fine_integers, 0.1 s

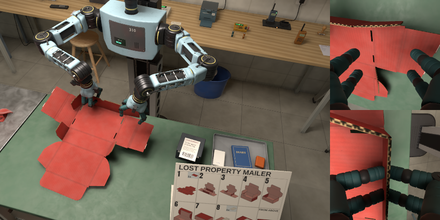R 423 -56 965, -16 1 -99, -99 -1 16, 0, tips 19 -5 107, 19 7 108, -19 6 108, -19 -6 107. L 479 181 1017, -4 -30 -95, -8 95 -29, 72, tips 19 44 131, 19 -44 131, -19 -44 130, -19 44 130. Base. Camera 1155 529 1882, -65 -19 -74, -33 94 5
42296,-5569,96469,21471,-21366,-1790,0,1858,-525,10739,1857,717,10804,-1857,634,10757,-1857,-624,10738,47949,18091,101669,1188,-30530,4615,7241,1853,4435,13068,1857,-4426,13053,-1857,-4424,13043,-1857,4433,13047,0,0,0

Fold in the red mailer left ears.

42275,-5591,96466,21480,-21357,-1781,0,1858,357,10091,1857,-883,9211,-1857,-862,9259,-1857,792,9600,42021,20429,101832,692,-30000,3377,7227,1854,4379,13056,1857,-4436,13070,-1857,-4437,13064,-1857,4422,13076,0,0,-1
